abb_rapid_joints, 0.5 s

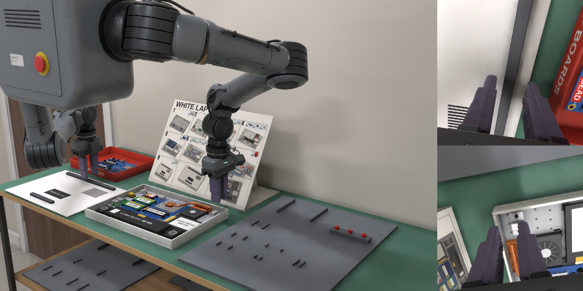R joints 74 23 -110 97 -66 -17 70, 401 -100 72, 0 0 -100, -100 -3 0, 20. L joints 0 -7 44 102 -39 -99 -96, 345 433 43, 0 0 -100, 100 0 0, 32. Torso joints 531. Base. Camera -691 -1025 671, 73 62 -30, 64 -77 -2
T_ROB_R: MoveAbsJ [74.4,23.3,-109.9,96.5,-65.5,-17.1,70.4], vmax, fine, tool0;
T_ROB_R: g_MoveTo 20.1;
T_ROB_L: MoveAbsJ [0.3,-7.0,43.8,101.8,-38.6,-99.0,-95.7], vmax, fine, tool0;
T_ROB_L: g_MoveTo 32.2;
Set_torso [531.5];
Set_base [0.0,0.0,0.0];

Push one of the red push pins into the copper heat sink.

T_ROB_R: MoveAbsJ [76.8,37.5,-111.8,94.4,-61.1,-12.6,54.0], vmax, fine, tool0;
T_ROB_L: MoveAbsJ [0.2,-6.9,43.7,101.7,-38.6,-98.9,-95.6], vmax, fine, tool0;
Set_torso [532.4];
Set_base [0.0,0.1,0.0];
